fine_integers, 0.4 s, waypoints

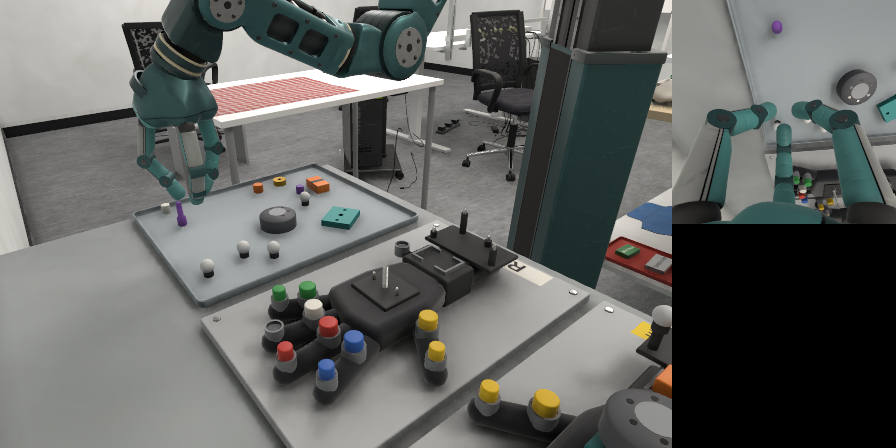R 473 320 97, -1 0 -100, -99 -12 1, 20, tips 0 -19 152, 16 9 153, -16 9 153. Base. Camera 211 845 332, 12 -88 -47, -99 -12 -3
47291,32034,9655,23439,-20848,-42,2043,0,-1852,15245,1633,943,15277,-1574,909,15260,0,0,0

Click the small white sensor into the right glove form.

57767,21369,5859,24262,-19963,19,2045,0,-1862,15245,1627,945,15234,-1509,898,15260,6,0,3
